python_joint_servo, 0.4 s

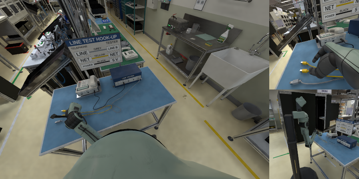R joints -46 7 114 -13 -67 75, 519 434 58, 16 71 -69, 97 -23 -2, 11, tips 19 35 148, 21 78 150, 8 52 89, -13 48 80. Torso joints 620. Base. Head -12 50. Camera 105 -15 716, 63 -13 -77, -20 -98 0
arm.servo_j([-0.797, 0.130, 1.995, -0.229, -1.170, 1.301])
arm.gripper.move(0.011)
arm.move_thumb(0.019, 0.035, 0.148)
arm.move_index(0.021, 0.078, 0.150)
arm.move_middle(0.008, 0.052, 0.089)
arm.move_ring(-0.013, 0.048, 0.080)
torso.move(0.620)
base.move(0.000, 0.000, 0.000)
head.move(-0.201, 0.878)

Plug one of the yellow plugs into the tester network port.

arm.servo_j([-0.812, 0.163, 1.882, -0.180, -1.086, 1.265])
arm.move_index(0.020, 0.078, 0.149)
